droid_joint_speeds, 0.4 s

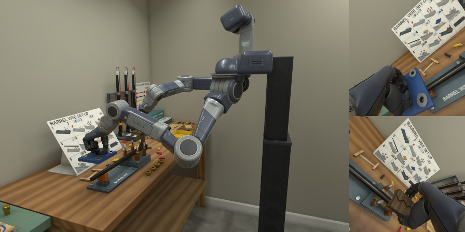R joints -13 90 -95 63 53 -89 74, 548 104 188, 1 -24 -97, 100 0 1, 46, tips 15 16 124, 24 77 125, 7 77 125, -10 41 57, -22 41 52. L joints 64 53 -54 83 47 -73 -3, 571 410 161, 6 0 -100, -100 1 -6, 3, tips 16 -33 107, 19 -57 109, 6 -45 63, -10 -43 56, -22 -42 51. Torso joints 650. Base. Camera -58 1121 501, 36 -91 -20, -93 -37 -2

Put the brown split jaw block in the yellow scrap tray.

[0.51, 0.06, -0.01, 1.12, 0.04, -0.35, 0.50, 0.67, 0.000, 0.000, 0.000, 0.000, 0.000, 0.000, 0.000, 0.000, 0.000, 0.000, 0.000, 0.000, -0.001, 0.003, -0.003, -0.01, 0.02, 0.01, 0.00, 0.01, -0.01, 0.01, 1.00, 0.000, 0.000, 0.000, 0.000, 0.000, 0.000, 0.000, 0.000, 0.000, 0.000, 0.000, 0.000, 0.000, 0.000, 0.000, -0.007, 0.000, 0.000, 0.000]
